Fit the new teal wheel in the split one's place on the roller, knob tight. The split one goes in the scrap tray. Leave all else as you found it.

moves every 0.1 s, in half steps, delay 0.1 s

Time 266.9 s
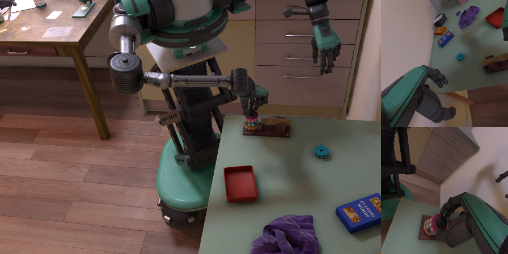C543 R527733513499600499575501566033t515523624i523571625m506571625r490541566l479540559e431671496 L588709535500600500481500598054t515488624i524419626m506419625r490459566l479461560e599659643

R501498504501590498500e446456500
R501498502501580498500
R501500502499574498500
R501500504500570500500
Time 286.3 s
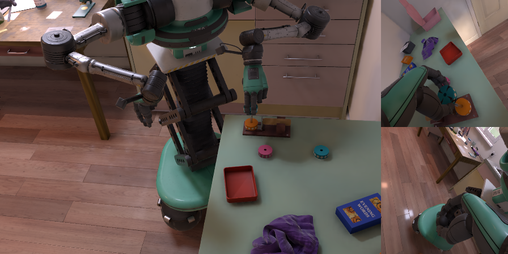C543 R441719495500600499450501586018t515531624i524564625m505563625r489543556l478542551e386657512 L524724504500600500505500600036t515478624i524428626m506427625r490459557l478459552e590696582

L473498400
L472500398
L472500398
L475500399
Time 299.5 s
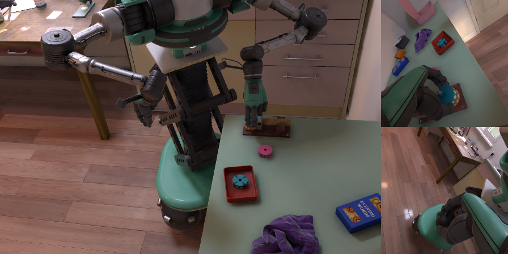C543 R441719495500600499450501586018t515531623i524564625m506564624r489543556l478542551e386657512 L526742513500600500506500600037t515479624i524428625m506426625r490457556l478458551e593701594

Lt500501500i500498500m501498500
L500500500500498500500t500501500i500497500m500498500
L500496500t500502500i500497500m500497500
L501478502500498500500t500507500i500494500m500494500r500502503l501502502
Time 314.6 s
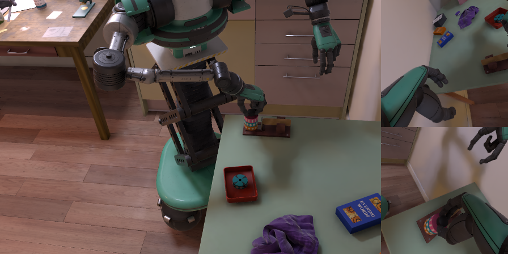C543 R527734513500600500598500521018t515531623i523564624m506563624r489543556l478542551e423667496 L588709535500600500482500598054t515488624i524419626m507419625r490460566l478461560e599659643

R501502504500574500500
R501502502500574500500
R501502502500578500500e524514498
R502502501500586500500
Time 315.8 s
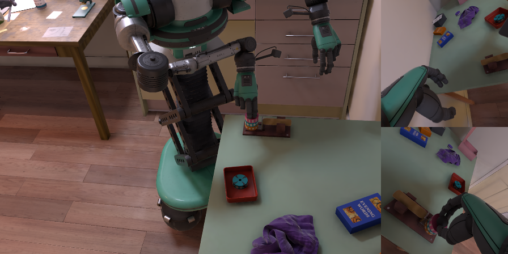C543 R528734513501600499462500407018t514531623i523564624m506563624r489543556l478542551e459674502 L588709535500600500482500598054t515488624i524419626m507419625r490460566l478461560e599659643

R499502498502608501500e573450532
R499502498502608501500e558484530
R500500500502582501500e537504521
R501502502504538501500
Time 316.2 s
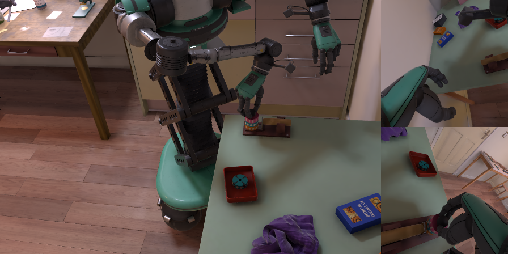C543 R528734512501600498415499447018t514531623i523564625m506563624r489543556l478542551e470669508 L588709535500600500482500598054t515488624i524419626m507419625r490460566l478461560e599659643

hold
hold
Rt503519494m500492497
R501502502502498501500t501509498i500496499m500496499
R501502502502494501500t500499500i500501500m500499500
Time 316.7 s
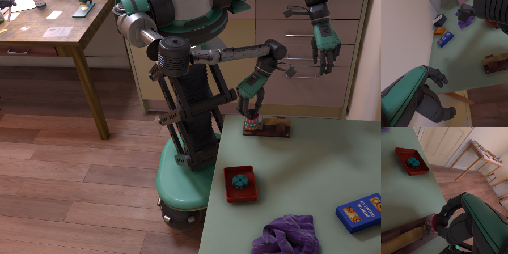C543 R528734512501600499413500451018t515531623i523564625m506564624r489543556l478542551e471669508 L588709535500600500482500598054t515488624i524419626m507419625r490460566l478461560e599659643

R501500502502492501500m500501500
R499500502502490499500t500499500i500502500m500502500
R500498500500480500500t500498500i500502500m500502500
R500496500501466502500t500497500i500503500m500503500e488504493
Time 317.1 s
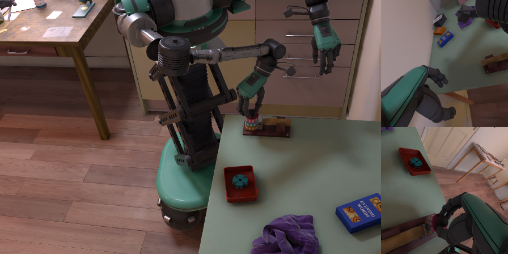C543 R528734512500600499418500442023t515528624i523567625m506566625r489543556l478542551e470668507 L588709535500600500482500598054t515488624i524419626m507419625r490460566l478461560e599659643

R501496502500444500500t500494500i500505500m500505500r500498503l500500502
R499496502500424500500i500504500m501506500r500498506l501498505
R499496502498408501500m500503500r501498506l500499503
R499498502498398501500i501500501r500500502l501498505e446456475
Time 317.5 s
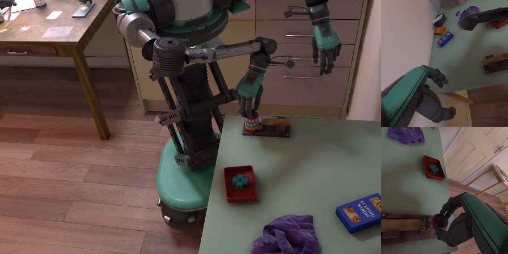C543 R528733512500600500450500413033t515523624i523572625m506571625r490541560l478541555e463665503 L588709535500600500482500598054t515488624i524419626m507419625r490460566l478461560e599659643

R499498502500394500500r500500502
R499498502501394502500r500500502e423462475
R499500502501394502500l500500502
R499500502500394500500r500500502e408474483
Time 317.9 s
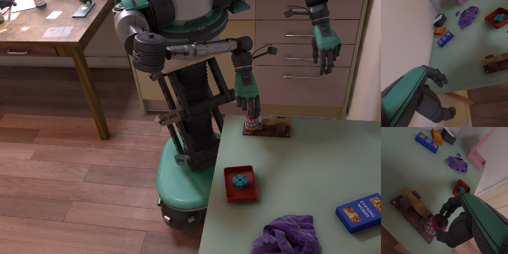C543 R528733513499600500536500407034t515523624i524571626m506571625r490540564l479539559e448657498 L588709535500600500482500598054t515488624i524419626m507419625r490460566l478461560e599659643

R496498501499396498500t500500501r500500502
R496498501500400500500m501500501r500500502e418482495
R498500499500408500500
R499500498500416500500e460474505
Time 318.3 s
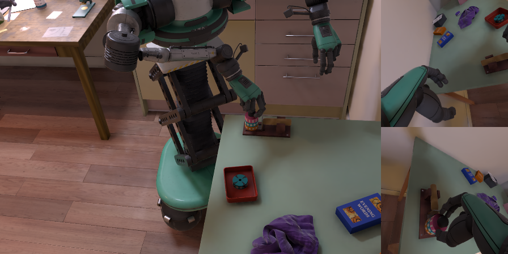C543 R527733514499600499586500449034t514522625i524571626m506572625r490540566l478539559e431653497 L588709535500600500482500598054t515488624i524419626m507419625r490460566l478461560e599659643

R499500498502424499500
R499498496502432499500
R499498496500440500500
R503496495499444498500e495522495
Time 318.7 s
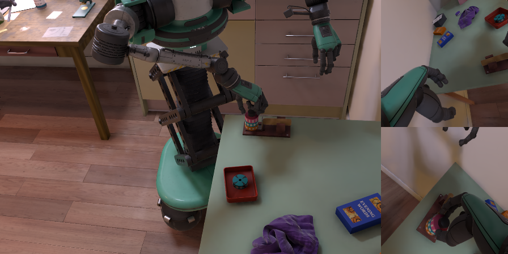C543 R527733514499600499600501506034t514523625i524571626m507572626r490540566l478539559e429646498 L588709535500600500482500598054t515488624i524419626m507419625r490460566l478461560e599659643

R503498495499442498500e484578486
R499500496500432500500e484612486
R495500497500426500500e504600493
R497500497500414500500
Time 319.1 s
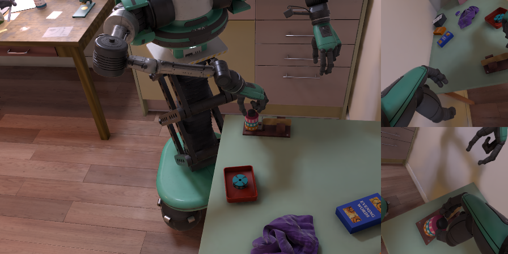C543 R527733513500600500589500546034t514523625i524571626m507572626r490540566l478539559e427665496 L588709535500600500482500598054t515488624i524419626m507419625r490460566l478461560e599659644

R499502498498402501500
R502500499498394501500e582528505
R502500499498392501500
R500500500499392502500e605504519
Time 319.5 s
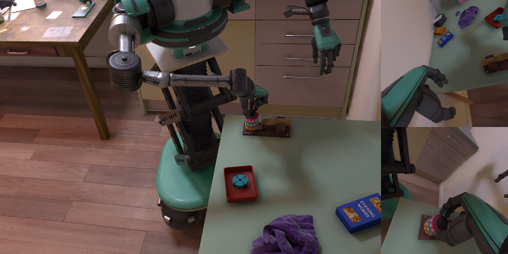C543 R527733513501600500526500596034t514523625i524571626m507572626r490540566l478539559e442673497 L588709535500600500482500598054t515488624i524419626m507419625r490460566l478461560e599659643

R500500500499392502500
R502500499496392501500e602482532
R502500499496392501500
R501498498494390502500e578480537
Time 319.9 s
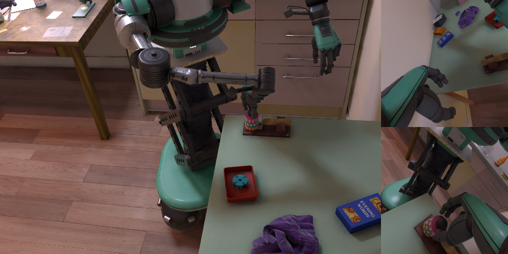C543 R527733513501600501450500586034t514523625i524571626m507572626r490540566l478539559e463671503 L588709535500600500482500598054t515488624i524419626m507419625r490460566l478461560e599659643

R501502498494390502500e561494533
R501500498496392501500
R501500498496396501500
R501498498494428502500
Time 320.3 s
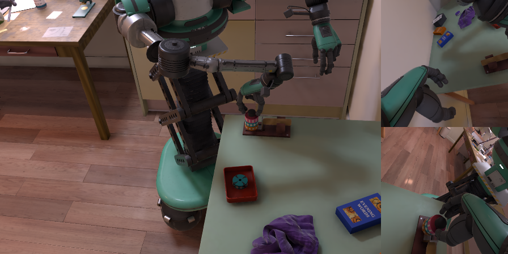C543 R527733513501600502406500534034t514523625i524571626m507572626r490540566l478539559e472669509 L588709535500600500482500598054t515488624i524419626m507419625r490460566l478461560e599659643

R501498498496468501500
hold
R499500498
Rt501503500i500497500m500497500
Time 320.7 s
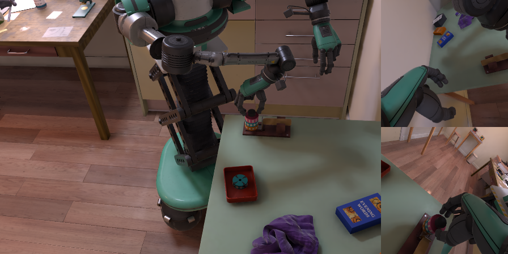C543 R527733512500600500401500511034t515523625i524571626m507571626r490540566l478539559e473669509 L588709535500600500482500598054t515488624i524419626m507419625r490460566l478461560e599659643

R502500499498502501500t501506500i500494500m500494500
R502500499498504501500t500506500i500494500m500494500
R501500498499504498500t500506500i500493500m500494500
Rt500501500i500497500
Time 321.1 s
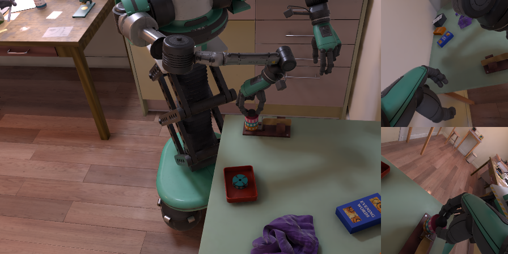C543 R528733512500600500401500513022t515528625i524565626m507565626r490540566l478539559e473669510 L588709535500600500482500598054t515488624i524419626m507419625r490460566l478461560e599659643

R500500500500502500500t501507498i499495498m499496498r500500499
R500500500500504500500t502516495i498492497m499493496r500500497l501500497
R500500500500534500500t502523492i498489496m499490495
R498500501500574500500r500500497
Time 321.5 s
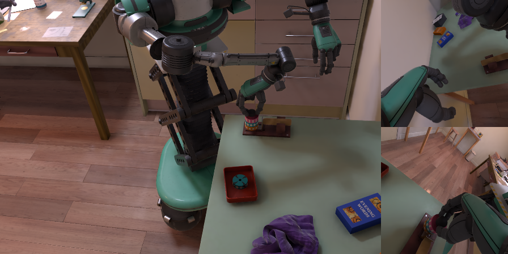C543 R528733512500600499403500523019t515530624i524564625m506564625r490540564l479540557e473670509 L588709535500600500482500598054t515488624i524419626m507419625r490460566l478461560e599659643

R498500501502598499500t502522492i498488496m500489496r500500497l501500498e472516483
R498498499502606499500l500500498e458500474
R498498499502608499500r500500497l500500498
R496498501501608498500l500500498e422508463
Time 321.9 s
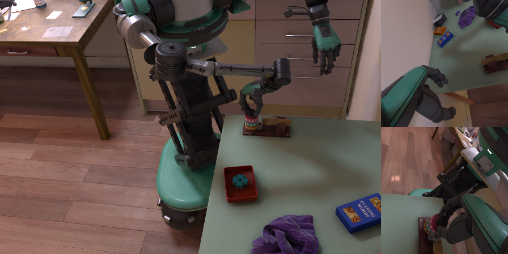C543 R527733512500600499445500584018t514530624i524564625m506564625r490540560l479540555e465672504 L588709535500600500482500598054t515488624i524419626m507419625r490460566l478461560e599659643

R497498503501608498500t504522493r500501497l500501498
R498498501501608498500
R499498502501608498500r500501498l500501498
R499498502499610498500e395496481
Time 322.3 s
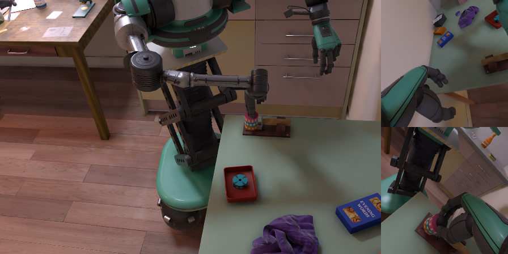C543 R527733512499600499522501597018t515530624i524563625m506564625r490541558l478541553e444674498 L588709535500600500482500598054t515488624i524419626m507419625r490460566l478461560e599659644

R501498502501608498500
R501498502501606496500r499501499l500501499e414472494
R501498504501598496500
R499496504499586498500
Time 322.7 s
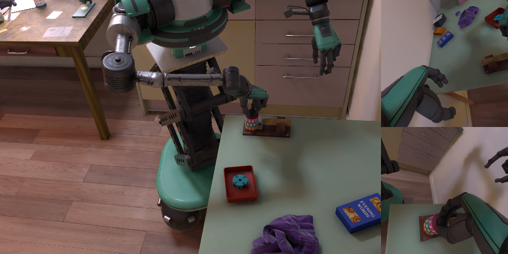C543 R527734512499600500584501554018t515530624i524563625m506564625r490542556l478542551e427669496 L588709535500600500482500598054t515488624i524419626m507419625r490460566l478461560e599659644

R501498504499576498500r500502499
R501498504501572498500e492448502
R501498504502570499500
R501498502502570499500
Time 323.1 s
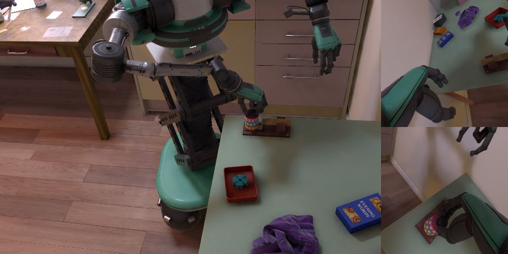C543 R527734513499600500600501496018t515530624i524563625m506564625r490543556l478542551e424660496 L588709535500600500482500598054t515488624i524419626m507419625r490460566l478461560e599659643

R501500502500574500500
R502498499499582498500
R504498499499590498500e545520496
R504498499500598500500
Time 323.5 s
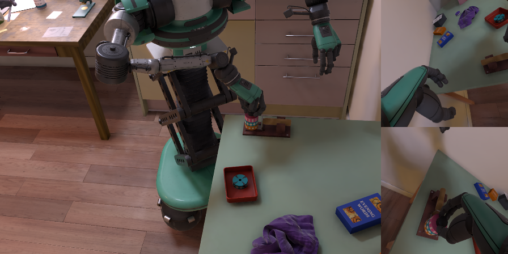C543 R528733513500600500579500438018t515530624i524563625m506563625r490543556l478542551e429664496 L588709535500600500482500598054t515488624i524419626m507419625r490460566l478461560e599659643

R504500499500604500500e586522504
R504500499500608500500e596522511
R502500499500608500500
R502500499501610502500e594534524 L500500500
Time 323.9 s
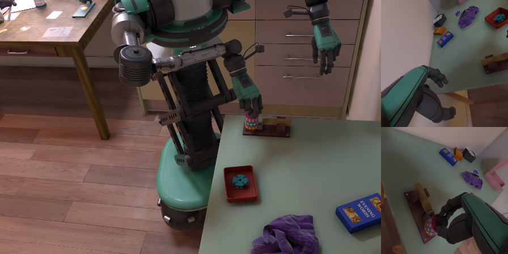C543 R528733513501600500512499401018t515530624i524563625m506563625r490543556l478542551e448669498 L588709535500600500482500598054t515488624i524419626m507419625r490460566l478461560e599659643

R502502499502610501500e593504529
R502502499502608501500e590466534
R502500499501608502500e578452537
R502498499502610501500
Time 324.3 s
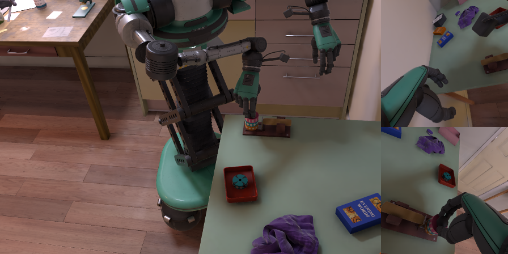C543 R528733512501600499445500417018t514530624i524563625m506563625r490543556l478542551e466665505 L588709535500600500482500598054t515488624i524419626m507419625r490460566l478461560e599659643

R500498500502600501500e540522524
R498500501502560501500
R500500500502522501500
hold
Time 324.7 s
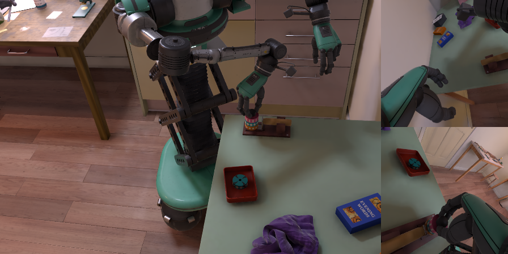C543 R528733512500600499413500451018t515530624i524563625m506563625r490543556l478542551e471669508 L588709535500600500482500598054t515488624i524419626m507419625r490460566l478461560e599659643

hold
hold
Rt503521493i499490497m499490496
R500500500500498500500t501510497i499495499m500495498
R500500500500494500500t500499500i499500500m501500500
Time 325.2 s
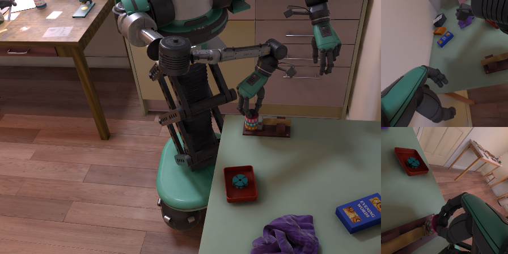C543 R528733512500600499413500451018t515530624i524563625m506564625r490543556l478542551e471669508 L588709535500600500482500598054t515488624i524419626m507419625r490460566l478461560e599659643

R501498502500492500500i499501500m500501500
R501498502500490500500t500498500i500501500m500501500
R500500500500480500500t500498500i500502500m500502500
R500500500500466500500t500497500i500503500m500503500e487504491
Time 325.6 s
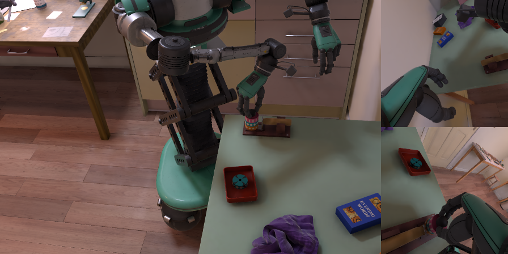C543 R528733512500600500418500443023t515527624i524566626m506566626r490543556l478542551e470668507 L588709535500600500482500598054t515488624i524419626m507419625r490460566l478461560e599659643

R500498500500444500500t500494500i500507500m500506500r500499502l500500502
R501500502500424500500t500495500m500506499r500498506l501498505
R501498502498408501500t500497500i500502500m500503500r500498504l500499503
R499498502498400501500r500498506l501498505e446458475
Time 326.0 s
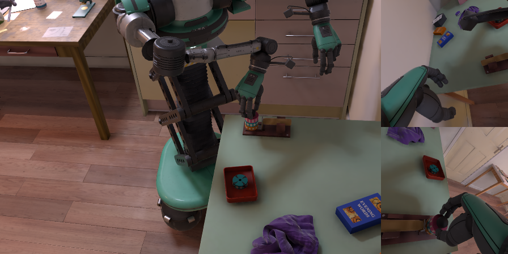C543 R528733512500600500450500413035t515522624i524572626m506572625r490542560l478541554e464665504 L588709535500600500482500598054t515488624i524419626m507419625r490460566l478461560e599659644

R499500502500394500500i500499500r500499505
R499500502500394500500r500499505l501499504e423462475
R497500503500394500500r500500502
R496498501500394500500r500500501e408472483
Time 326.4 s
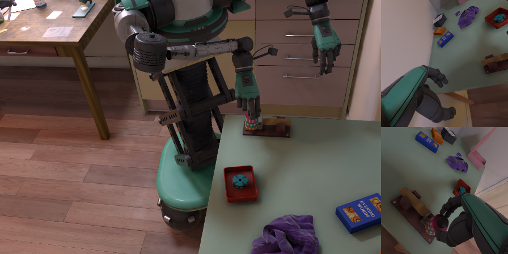C543 R528733513500600500536500407035t515522624i524571626m506572626r490540566l479539559e448657498 L588709535500600500482500598054t515488624i524419626m507419625r490460566l478461560e599659643

R498498501500396500500
R498498501500400500500e422482496
R498498499500408500500
R498500499500416500500e460476505
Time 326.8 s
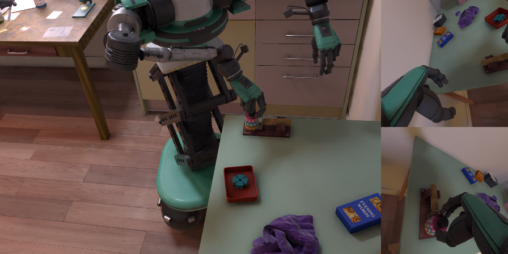C543 R528733513499600499590501455035t515522624i524571626m506572626r490540566l479539559e432652497 L588709535500600500482500598054t515488624i524419626m507419625r490460566l478461560e599659644

R499500498502424499500
R499498496502432499500
R501498496501440498500
R503498495499446498500
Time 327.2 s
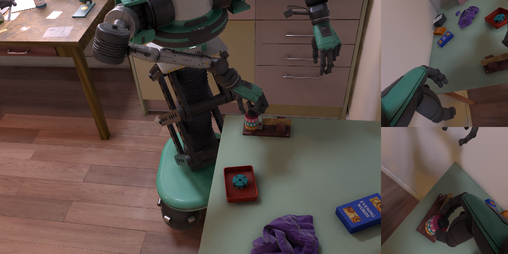C543 R527733513500600500600500506035t515522624i524571626m506572626r490540566l479539559e429647498 L588709535500600500482500598054t515488624i524419626m507419625r490460566l478461560e599659643

R501498496498444501500e482570486
R499498498500436500500e481612484
R497502497500428500500e495606491
R497502497500414500500
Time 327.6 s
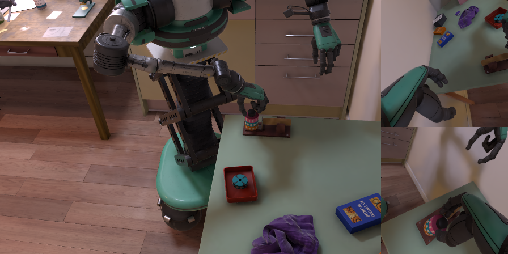C543 R527733513500600500587500550035t515522624i524571626m506572626r490540566l479539559e427664496 L588709535500600500482500598054t515488624i524419626m507419625r490460566l478461560e599659644

R499500498498402501500
R502498499498394501500e582526505
R502500499498392501500
R502500499498392501500e600506518
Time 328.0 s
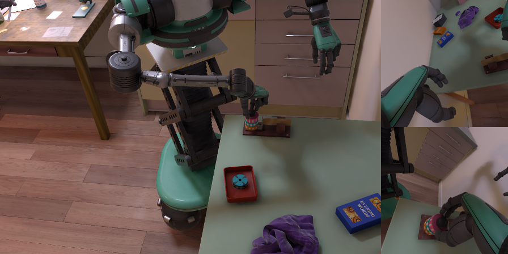C543 R527733512500600500538500593035t515522624i524571626m506572626r490540566l479539559e442672497 L588709535500600500482500598054t515488624i524419626m507419625r490460566l478461560e599659643

R501500498499392502500
R501500498497392503500e605484534
R502502499496392501500
R501500498496392501500
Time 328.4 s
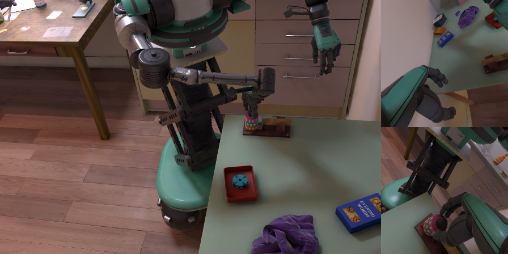C543 R527733512501600501460500592035t515522624i524571626m506572626r490540566l479539559e463671503 L588709535500600500482500598054t515488624i524419626m507419625r490460566l478461560e599659643

R501500498494392502500e561502533
R501500498494392502500
R502500499494392502500
R501498498496422501500
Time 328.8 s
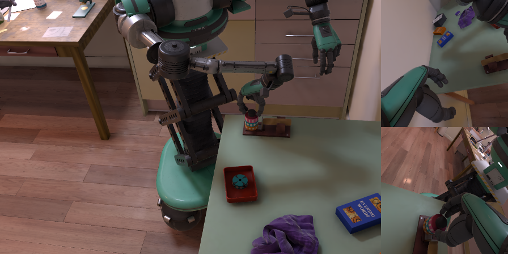C543 R528733512500600501407500536035t515522624i524571626m506572626r490540566l479539559e472671509 L588709535500600500482500598054t515488624i524419626m507419625r490460566l478461560e599659643

R501498498496466501500
hold
hold
hold
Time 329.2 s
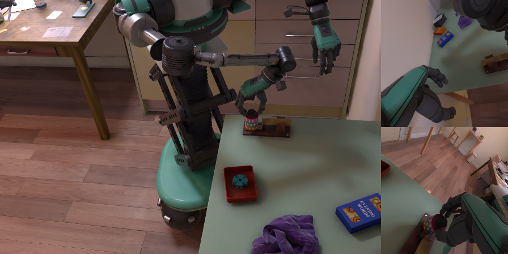C543 R528733512500600500401500512035t515522624i524571626m506572626r490540566l479539559e473670510 L588709535500600500482500598054t515488624i524419626m507419625r490460566l478461560e599659643

hold
R500498500500502500500t500504500i500496500m500495500
R501498502500504500500t500510500i500490500m500490500
Rt501505499i500498499m500498499
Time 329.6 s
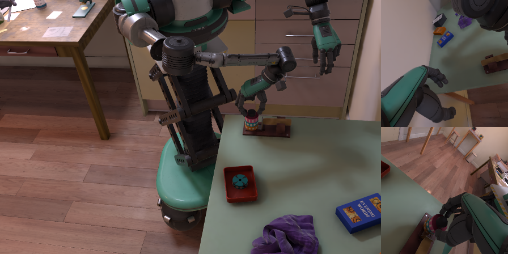C543 R528733512500600500401500513026t515526625i524567626m506567626r490540566l479539559e473670510 L588709535500600500482500598054t515488624i524419626m507419625r490460566l478461560e599659643

Rt501514496i499493498m500494497r500500498l500500499
Rt502522492i498489496m499490495r500500497l500500497
R498500501500508500500t503527490i498485496m499486495l501500497
R498498501499544498500t503525491r500500497e492504494
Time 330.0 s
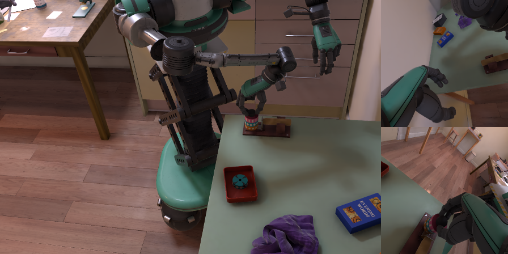C543 R528733512500600500401500516019t515531623i524565625m506564624r490540563l479539557e473670510 L588709535500600500482500598054t515488624i524419626m507419625r490460566l478461560e599659643

R498498499499582498500r500500497l501501498
R498498499502602499500t503525490l500500498
R498498499502608499500t503526490r500500497l500500498e449518472
R496498501502610499500l500500498
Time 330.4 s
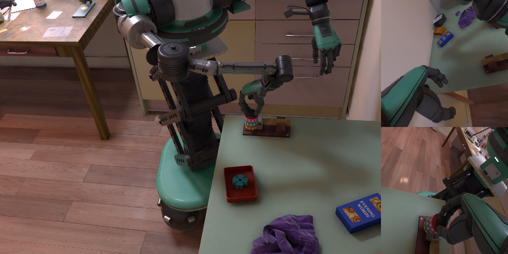C543 R528733512500600499442501581018t515531624i524564625m505564625r490540560l479539554e467674506 L588709535500600500482500598054t515488624i524419626m507419625r490460566l478461560e599659643

R496498501501612498500r500501497l500501498e415516463
R498498501501612498500
R499498502501610498500e399506472
R499498502501610498500r500501499l500501499
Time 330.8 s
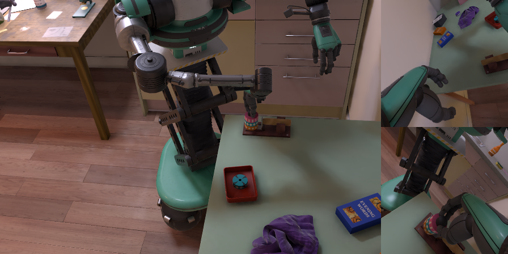C543 R527733512500600499511501599018t514531624i524564625m505564625r490541558l479540552e448676499 L588709535500600500482500598054t515488624i524419626m507419625r490460566l478461560e599659644

R499498502501610498500e398494484
R499500502501608498500
R499498502499606498500i498486495r499501499l500501499e418470495
R501498504499596498500
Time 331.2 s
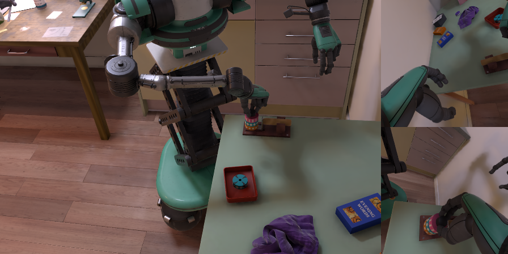C543 R527733513499600499584501554018t514531624i524564625m505564625r490542556l478542551e428673496 L588709535500600500482500598054t515488624i524419626m507419625r490460566l478461560e599659643

R501498504501584498500
R501498504501578498500
R501498504501576498500
R501500504502578499500
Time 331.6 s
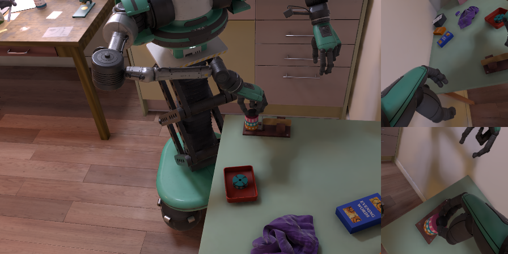C543 R527733513500600500600500499018t514531623i524564625m505564625r490542556l478542551e422667496 L588709535500600500482500598054t515488624i524419626m507419625r490460566l478461560e599659643

R502500501502578499500
R502500501500584500500e531516498
R504500499500592500500
R504500499500598500500
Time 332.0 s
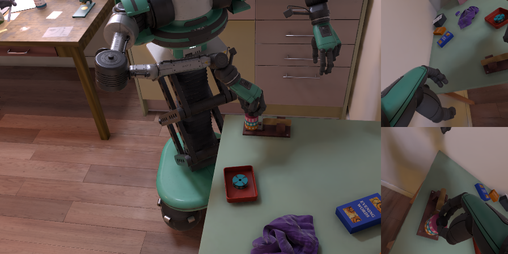C543 R528734513500600500579500439018t514531624i524563625m505564625r490542556l478542551e428670496 L588709535500600500482500598054t515488624i524419626m507419625r490460566l478461560e599659643

R504500499500604500500e588522505
R504500499500610500500
R503500497500612500500e603530520
R504500499501612502500e602520526
